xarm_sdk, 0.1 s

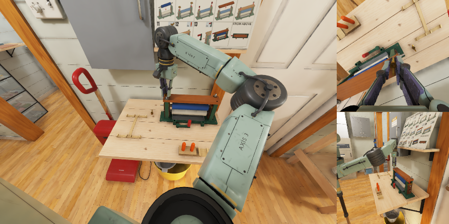R 694 217 207, -1 0 -100, 22 97 0, 13. Base. Head 21 43. Camera 233 30 539, 68 26 -69, 36 -93 0
arm.set_servo_cartesian([694.5, 216.6, 206.9, -179.9, -0.3, 167.0])
arm.set_gripper_position(96)
base.move(0.0, 0.0, 0.0)
head.move(21.1, 43.4)

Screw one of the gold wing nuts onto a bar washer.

arm.set_servo_cartesian([694.5, 216.5, 201.1, -180.0, -0.3, 167.0])
arm.set_gripper_position(60)
base.move(0.0, -0.1, 0.0)
head.move(21.0, 43.3)
